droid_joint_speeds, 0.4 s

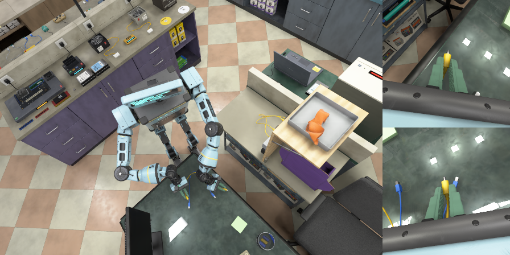R joints 86 37 -81 106 27 -73 73, 593 -155 110, 67 1 -74, 1 -100 -1, 12. L joints 103 -3 -121 53 56 -71 115, 663 89 37, 53 42 -74, 63 -78 0, 12. Torso joints 437. Base. Camera 984 -69 1677, -46 10 -88, 47 87 -14

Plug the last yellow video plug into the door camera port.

[0.26, 0.10, 0.16, 0.38, 0.37, -0.33, -0.09, 1.00, 0.50, 0.44, 0.05, 1.08, -0.04, -0.16, 0.08, 1.00, 0.002, 0.000, 0.000, 0.000]
